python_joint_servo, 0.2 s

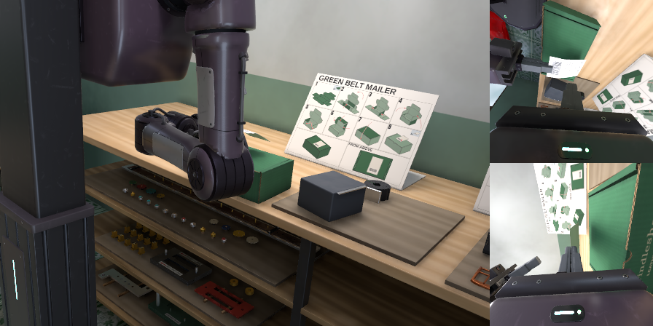R joints -2 11 -74 102 74 -11 -91, 423 16 963, 98 1 -17, -17 -1 -98, 0. L joints 66 40 -60 106 -84 -8 75, 480 59 1052, 11 -41 -91, 96 27 0, 0. Torso joints 813. Base. Camera -464 -748 1282, 73 60 -33, 65 -75 8
right.servo_j([-0.037, 0.184, -1.299, 1.773, 1.296, -0.190, -1.586])
right.gripper.move(0.000)
left.servo_j([1.159, 0.690, -1.051, 1.844, -1.461, -0.140, 1.304])
left.gripper.move(0.000)
torso.move(0.813)
base.move(0.000, 0.000, 0.000)

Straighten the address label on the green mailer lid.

right.servo_j([-0.105, 0.247, -1.250, 1.774, 1.217, -0.130, -1.521])
left.servo_j([1.191, 0.649, -1.224, 1.790, -1.310, -0.173, 1.300])
